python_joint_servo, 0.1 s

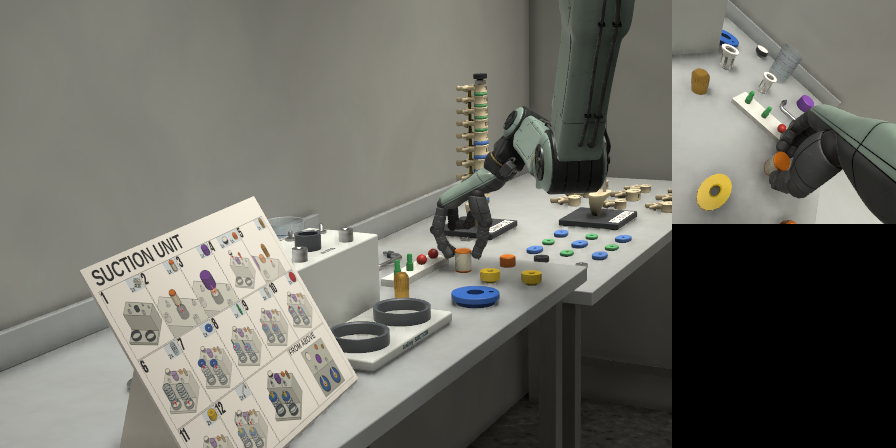R joints 67 22 75 33 -81 -65, 407 -474 43, -1 0 -100, 100 -5 -1, 33, tips 20 30 149, 30 83 150, 8 82 150, -14 49 80. Torso joints 719. Base. Camera -128 1564 568, 35 -91 -22, -93 -35 -4
arm.servo_j([1.175, 0.380, 1.312, 0.577, -1.413, -1.134])
arm.gripper.move(0.033)
arm.move_thumb(0.020, 0.030, 0.149)
arm.move_index(0.030, 0.083, 0.150)
arm.move_middle(0.008, 0.082, 0.150)
arm.move_ring(-0.014, 0.049, 0.080)
torso.move(0.719)
base.move(0.000, 0.000, 0.000)

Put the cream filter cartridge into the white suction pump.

arm.gripper.move(0.026)
arm.move_thumb(0.020, 0.034, 0.149)
arm.move_index(0.030, 0.079, 0.150)
arm.move_middle(0.008, 0.077, 0.150)
arm.move_ring(-0.014, 0.049, 0.081)
